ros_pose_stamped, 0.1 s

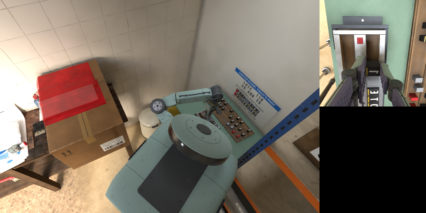R 567 80 135, 5 -2 -100, 90 -43 5, 21. Base. Camera -184 -56 1209, 45 35 -82, 62 -79 0
pose: {position: {x: 0.5670, y: 0.0799, z: 0.1346}, orientation: {x: 0.846, y: 0.533, z: 0.014, w: 0.022}}
gripper: {position: 0.0214}
base: {forward: 0.0000, left: 0.0000, turn_left: 0.000}

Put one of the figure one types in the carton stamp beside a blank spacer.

pose: {position: {x: 0.5670, y: 0.0799, z: 0.1286}, orientation: {x: 0.845, y: 0.533, z: 0.013, w: 0.022}}
gripper: {position: 0.0166}
